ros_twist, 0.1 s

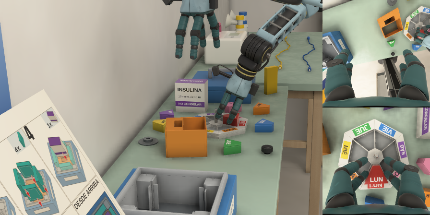R 556 -22 44, 42 3 -91, 24 -97 9, 34, tips 19 -25 131, 19 24 131, -19 26 131, -19 -26 131. L 507 257 299, 0 0 -100, 0 -100 0, 112, tips 19 66 131, 19 -66 131, -19 -66 131, -19 66 131. Base. Camera -30 1387 545, 47 -83 -30, -87 -48 -4

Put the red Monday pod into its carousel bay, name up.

right_twist: {linear: {x: 0.000, y: 0.000, z: 0.000}, angular: {x: 0.00, y: 0.00, z: 0.00}}
right_gripper: {position: 0.043}
right_thumb: {thumb_x: 0.000, thumb_y: -0.022, thumb_z: 0.000}
right_index: {index_x: 0.000, index_y: 0.026, index_z: 0.000}
right_middle: {middle_x: 0.000, middle_y: 0.026, middle_z: 0.005}
right_ring: {ring_x: 0.000, ring_y: -0.026, ring_z: 0.005}
left_twist: {linear: {x: 0.000, y: 0.000, z: 0.000}, angular: {x: 0.00, y: 0.00, z: 0.00}}
left_gripper: {position: 0.112}
left_thumb: {thumb_x: 0.000, thumb_y: 0.000, thumb_z: 0.000}
left_index: {index_x: 0.000, index_y: 0.000, index_z: 0.000}
left_middle: {middle_x: 0.000, middle_y: 0.000, middle_z: 0.000}
left_ring: {ring_x: 0.000, ring_y: 0.000, ring_z: 0.000}
cmd_vel: {linear: {x: 0.000, y: 0.000}, angular: {z: 0.00}}
